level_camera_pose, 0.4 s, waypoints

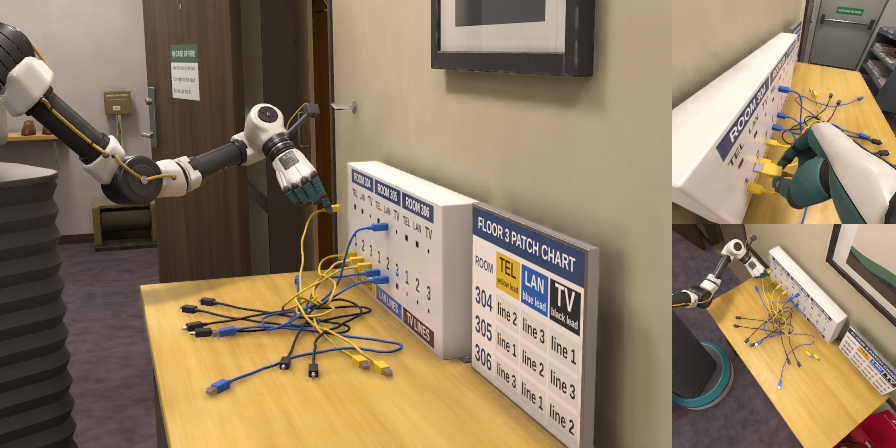R -27 327 1861, 50 86 11, 17 2 -98, 1, tips 14 36 124, 16 59 125, 7 45 63, -10 43 56, -22 42 51. Base. Camera 496, 0 19 98, 100 2 0
R493582715550586511517502402001t500500500i500500500m500500500r500500500l500500500 B500500500

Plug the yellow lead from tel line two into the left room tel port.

R496582716550586511517503402000t506529487i505469484l501499501
